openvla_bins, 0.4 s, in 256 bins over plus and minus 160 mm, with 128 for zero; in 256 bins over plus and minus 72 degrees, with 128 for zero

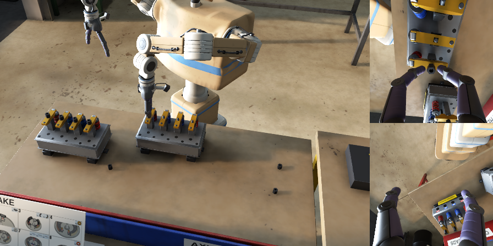R -389 -338 1595, 0 73 68, 71 48 -51, 126, tips 0 -74 146, 0 74 147. L -144 -47 1453, -1 73 68, -2 68 -73, 24, tips 0 21 146, 0 -20 147. Base. Camera 1142, 1 -73 -68

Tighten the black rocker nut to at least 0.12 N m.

128 128 128 128 128 128 255 128 128 128 128 128 128 128 128 128 128 69 73 49 128 128 128 128 128 128 128 128 128
